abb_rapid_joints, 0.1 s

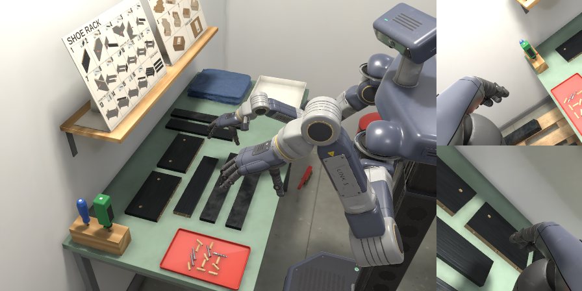R joints 8 41 -37 89 0 -85 25, 596 -95 164, 11 -10 -99, 99 4 11, 96, tips 15 -12 123, 21 106 124, 4 106 125, -13 107 122, -28 104 102. L joints 87 99 -31 80 92 -112 -1, 354 481 509, 0 0 -100, -100 0 0, 96, tips 15 12 123, 21 -106 124, 4 -106 125, -13 -107 122, -28 -104 102. Torso joints 611. Base. Camera 247 1077 1093, 24 -75 -62, -95 -30 0
T_ROB_R: MoveAbsJ [8.2,40.5,-36.6,88.6,0.4,-84.6,25.4], vmax, fine, tool0;
T_ROB_R: g_MoveTo 96.0;
T_ROB_R: Set_thumb [15.0,-12.0,123.1];
T_ROB_R: Set_index [21.1,105.7,124.2];
T_ROB_R: Set_middle [4.0,106.3,125.3];
T_ROB_R: Set_ring [-12.5,106.7,121.6];
T_ROB_R: Set_little [-28.1,104.4,102.2];
T_ROB_L: MoveAbsJ [87.3,98.5,-31.0,80.3,91.7,-112.3,-1.0], vmax, fine, tool0;
T_ROB_L: g_MoveTo 96.0;
T_ROB_L: Set_thumb [15.0,12.0,123.1];
T_ROB_L: Set_index [21.1,-105.7,124.2];
T_ROB_L: Set_middle [4.0,-106.2,125.3];
T_ROB_L: Set_ring [-12.5,-106.9,121.5];
T_ROB_L: Set_little [-28.1,-104.4,102.2];
Set_torso [611.0];
Set_base [0.0,0.0,0.0];

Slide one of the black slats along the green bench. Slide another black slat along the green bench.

T_ROB_R: MoveAbsJ [13.5,37.6,-40.9,89.4,5.0,-83.6,28.5], vmax, fine, tool0;
T_ROB_L: MoveAbsJ [87.3,98.4,-31.1,80.4,91.7,-112.3,-1.1], vmax, fine, tool0;
Set_base [-0.1,-0.1,0.0];
